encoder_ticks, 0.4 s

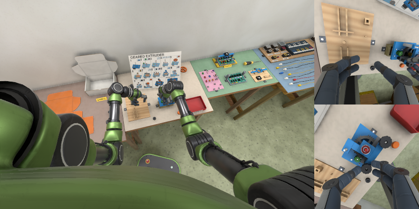R joints -27 19 71 25 -63 135, 553 64 119, -2 -5 -100, -41 -91 6, 22, tips 0 -20 145, 12 18 145, -12 20 146. L joints 18 -1 96 53 -86 99, 494 227 137, 11 -22 -97, 44 -86 24, 33, tips 0 26 146, 12 -24 146, -12 -25 146. Torso joints 829. Base. Head 13 63. Camera 95 15 964, 44 10 -89, 22 -98 0
1738,2269,2859,2332,1335,3588,22,0,-20,145,12,18,145,-12,20,146,2251,2034,3142,2656,1074,3176,33,0,26,146,12,-24,146,-12,-25,146,829,0,0,2048,2194,2768

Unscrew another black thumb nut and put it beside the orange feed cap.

1705,2242,2894,2118,1436,3980,23,0,-21,145,12,19,146,-12,19,146,2251,2034,3142,2656,1075,3176,34,0,26,146,12,-24,146,-12,-24,146,829,0,0,2048,2194,2768
